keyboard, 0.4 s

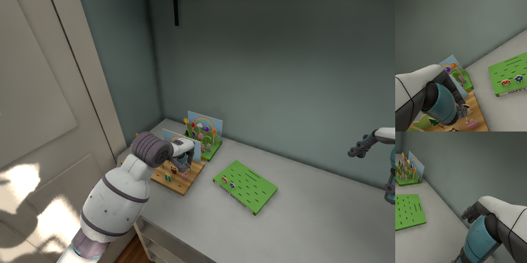R 444 361 305, 0 100 0, 13 0 99, 119, tips 21 -14 152, 30 130 154, 6 130 155. L -43 551 505, 8 98 16, -45 18 -87, 0, tips 21 -50 152, 25 -67 155, 9 -55 79. Base. Head 7 37. Camera 684, 0 61 79, 100 0 0

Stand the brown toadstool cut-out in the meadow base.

L> d92 f4 s28 k1 e3 j1
